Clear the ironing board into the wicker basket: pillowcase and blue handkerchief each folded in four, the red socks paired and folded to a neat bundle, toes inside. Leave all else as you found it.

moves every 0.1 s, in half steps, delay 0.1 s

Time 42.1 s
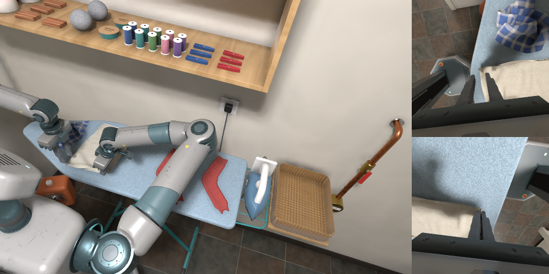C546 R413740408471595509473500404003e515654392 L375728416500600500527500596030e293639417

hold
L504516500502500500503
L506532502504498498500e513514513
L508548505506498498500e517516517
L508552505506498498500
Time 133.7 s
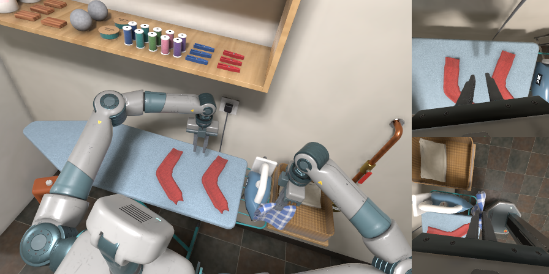C546 R588690350499600500472500404008e637650287 L521717430500600500600500491030e438645408

B500462500
B501470500
B500477500
B500485500
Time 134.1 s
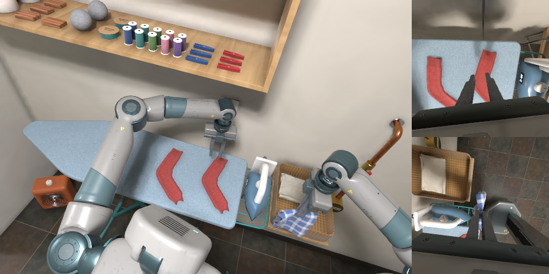C546 R604690345499600500472500404008e653650282 L537717426500600500599500490030e454645404

B500493500
hold
hold
hold
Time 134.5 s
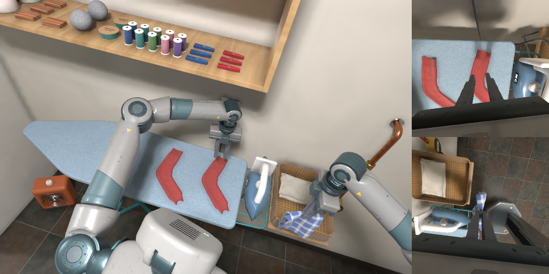C546 R608690344499600500472500404008e657650281 L541717424500600500599500490030e458645403

hold
hold
hold
hold
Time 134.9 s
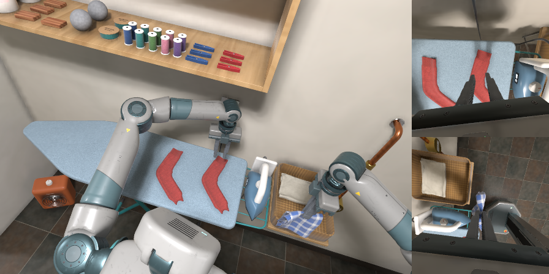C546 R608690344499600500472500404008e657650281 L541717425500600500599500490030e458645402

L496498500
hold
hold
hold
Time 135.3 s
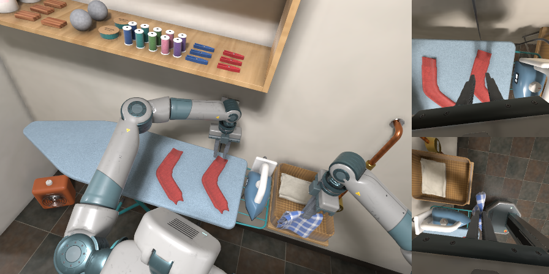C546 R608690345500600500472500404008e657650281 L541717425500600500599500490030e458645402

hold
hold
hold
hold
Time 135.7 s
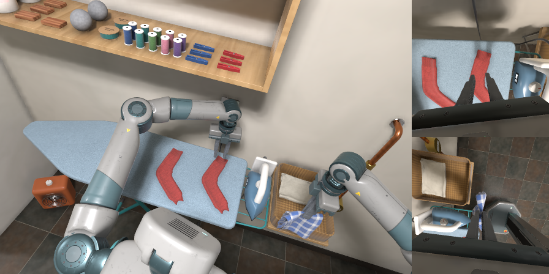C546 R608690345499600500472500404008e657650281 L541717425500600500599500490030e458645402

hold
hold
hold
hold
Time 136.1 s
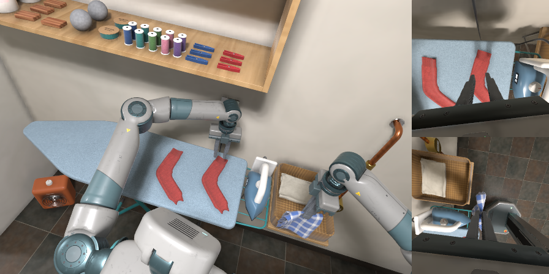C546 R608690345499600500472500404008e657650281 L541717425500600500599500490030e458645402

hold
hold
hold
hold
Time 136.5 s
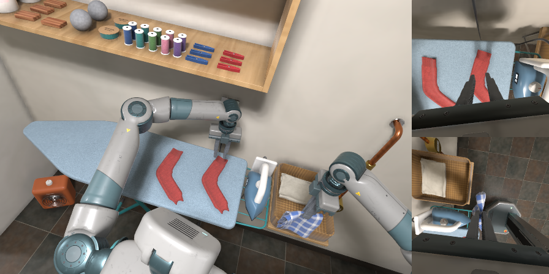C546 R608690345499600500472500404008e657650281 L541717425500600500599500490030e458645402

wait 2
R511500513504500498500
R528502532508500497500
R552506558514500495500
R573510579521500493500
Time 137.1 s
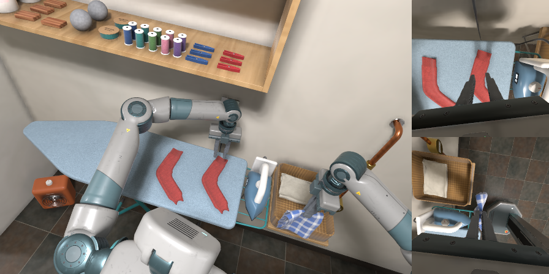C546 R610690347500600502472502404008e657650281 L541717425500600500599500490030e458645402

R585514596523500492500e506520504
R591518607525500492500e503516508
R588522612525500490500
R584528616523500492500
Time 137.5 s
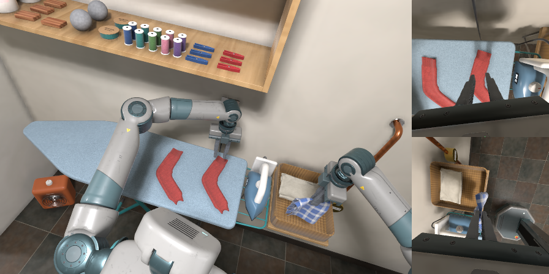C546 R623693361503599513472513405008e658654282 L541717425500600500599500490030e458645402

R576536620521500491500
R568544621517500493500
R558550622514500495500e492510564
R549554624512500495500e487508573
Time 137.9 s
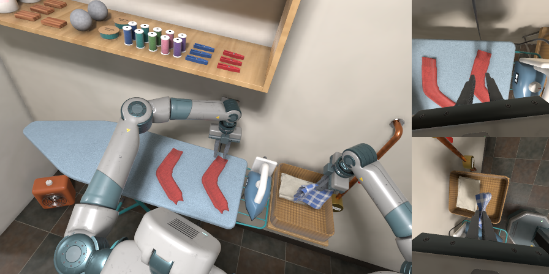C546 R636699381506597523473524407008e658656288 L541717425500600500599500490030e458645402

R543558623e482508583
R539562623508500497500e480516585
R537562623508500497500e475518593
R538562621508500497500e471522594
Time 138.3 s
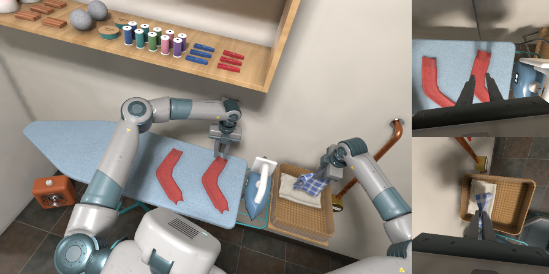C546 R644709402508596528474529408008e655657300 L541717425500600500599500490030e458645402

R536562615508500497500e469528592
R531562602508500497500e470530584
R521566570e480534557
R510568535e490530529
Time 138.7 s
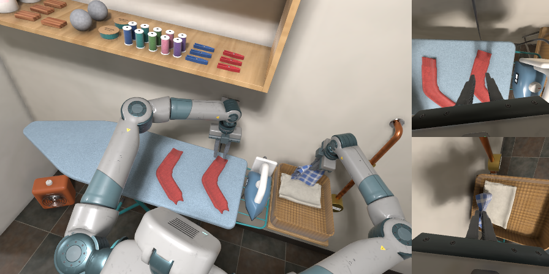C546 R650718419508595530474532409008e651661315 L541717425500600500599500490030e458645402

R496568496e506534496
R488566469e516534475
R483560451e521528463
R480554442
